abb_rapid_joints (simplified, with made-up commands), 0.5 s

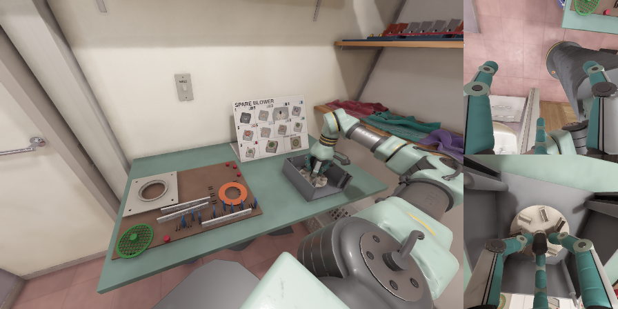R joints 106 108 -99 93 -134 117 79, 223 -677 63, 0 0 -100, 69 72 0, 30, tips 0 -23 146, 20 11 147, -20 12 146. L joints 131 54 -84 116 -108 147 -65, 319 265 347, 0 0 -100, 22 -98 0, 142, tips 0 82 147, 71 -41 147, -71 -41 147. Torso joints 328. Base. Head -42 36. Camera 88 -60 528, 60 -54 -59, -67 -74 0
T_ROB_R: MoveAbsJ [105.7,107.9,-99.3,92.5,-134.1,117.5,79.1], v10, fine, tool0;
T_ROB_R: g_MoveTo 30.2;
T_ROB_R: Set_thumb [0.0,-22.9,146.4];
T_ROB_R: Set_index [19.8,11.4,146.6];
T_ROB_R: Set_middle [-20.5,11.6,146.5];
T_ROB_L: MoveAbsJ [131.1,54.3,-83.9,116.2,-108.0,147.2,-65.3], v10, fine, tool0;
T_ROB_L: g_MoveTo 142.1;
T_ROB_L: Set_thumb [0.0,82.0,146.6];
T_ROB_L: Set_index [71.1,-41.1,146.5];
T_ROB_L: Set_middle [-71.1,-41.0,146.5];
Set_torso [327.7];
Set_base [0.0,0.0,0.0];
Set_head [-41.9,36.0];

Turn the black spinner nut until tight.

T_ROB_R: MoveAbsJ [94.5,107.4,-92.8,92.2,-127.5,111.6,16.7], v100, fine, tool0;
T_ROB_R: g_MoveTo 29.9;
T_ROB_R: Set_thumb [0.0,-22.3,146.4];
T_ROB_R: Set_index [19.9,11.5,146.6];
T_ROB_R: Set_middle [-21.1,11.2,146.4];
Set_base [0.0,0.2,0.0];
